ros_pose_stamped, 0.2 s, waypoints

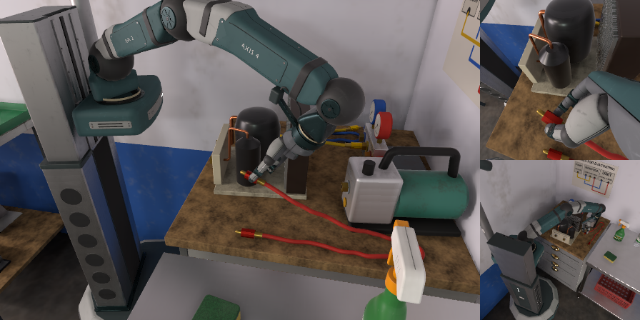R 433 -353 341, -71 -19 -68, 22 85 -47, 6, tips 15 32 123, 16 60 125, 6 46 62. Base. Camera 402 -918 735, 0 85 -53, 100 -1 -2
pose: {position: {x: 0.4328, y: -0.3526, z: 0.3405}, orientation: {x: -0.196, y: -0.895, z: 0.186, w: 0.356}}
gripper: {position: 0.0058}
thumb: {thumb_x: 0.0154, thumb_y: 0.0322, thumb_z: 0.1233}
index: {index_x: 0.0155, index_y: 0.0605, index_z: 0.1252}
middle: {middle_x: 0.0064, middle_y: 0.0455, middle_z: 0.0622}
base: {forward: 0.0000, left: 0.0000, turn_left: 0.000}

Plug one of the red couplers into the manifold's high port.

pose: {position: {x: 0.4443, y: -0.3521, z: 0.3749}, orientation: {x: -0.264, y: -0.867, z: 0.207, w: 0.367}}
gripper: {position: 0.0000}
thumb: {thumb_x: 0.0180, thumb_y: 0.0445, thumb_z: 0.1193}
index: {index_x: 0.0175, index_y: 0.0473, index_z: 0.1209}
middle: {middle_x: 0.0064, middle_y: 0.0456, middle_z: 0.0622}
